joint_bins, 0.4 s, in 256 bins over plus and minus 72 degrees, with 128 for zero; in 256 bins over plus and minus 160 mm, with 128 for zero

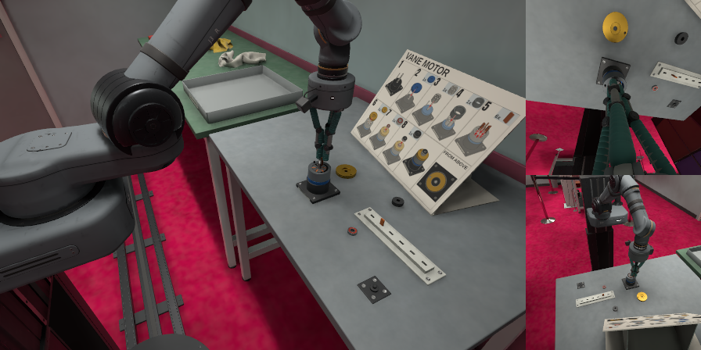R joints 10 -22 43 90 -16 57 -61, 611 52 105, -4 -2 -100, 85 -52 -2, 4. Torso joints 833. Base. Camera 209 -477 535, 32 73 -60, 90 -43 -5

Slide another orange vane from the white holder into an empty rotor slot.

128 128 129 128 129 126 129 0 128 128 128 128
